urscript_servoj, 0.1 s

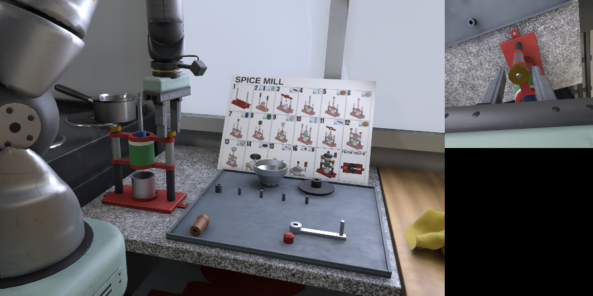R joints 32 28 40 115 -24 46 -55, 490 8 186, 0 0 -100, -97 22 0, 38. Torso joints 564. Camera -289 -352 414, 91 27 -30, 29 -96 1
servoj([0.5548, 0.4859, 0.6971, 2.0089, -0.4256, 0.7976, -0.9556])
rq_move(166)
set_torso([0.564])

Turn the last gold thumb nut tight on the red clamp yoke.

servoj([0.6517, 0.5256, 0.8238, 2.0134, -0.5201, 0.8196, -1.3374])
